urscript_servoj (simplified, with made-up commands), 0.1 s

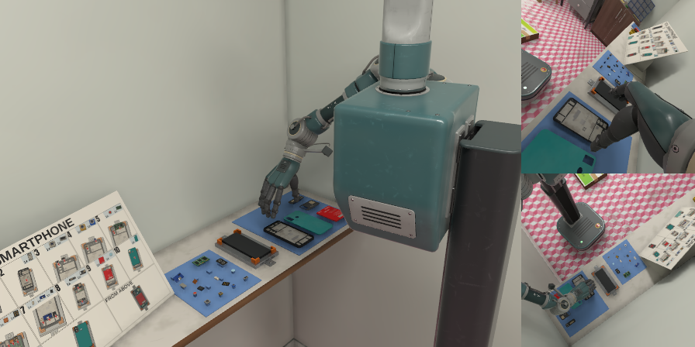R joints 92 63 -130 80 -32 48 76, 484 -321 960, 3 0 -100, 11 99 0, 96, tips 15 -12 123, 21 106 124, 4 106 125, -13 107 122, -28 104 102. Torso joints 861. Base. Camera -190 711 1630, 54 -74 -41, -82 -57 -5
servoj([1.5997, 1.1032, -2.2770, 1.3977, -0.5644, 0.8301, 1.3319])
rq_move(0)
set_thumb([0.015, -0.012, 0.123])
set_index([0.021, 0.106, 0.124])
set_middle([0.004, 0.106, 0.125])
set_ring([-0.013, 0.107, 0.122])
set_little([-0.028, 0.104, 0.102])
set_torso([0.861])
set_base([0.000, 0.000, 0.0000])

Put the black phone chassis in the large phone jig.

servoj([1.5934, 1.1124, -2.2893, 1.3887, -0.5565, 0.8131, 1.3803])
set_base([0.000, 0.000, 0.0001])
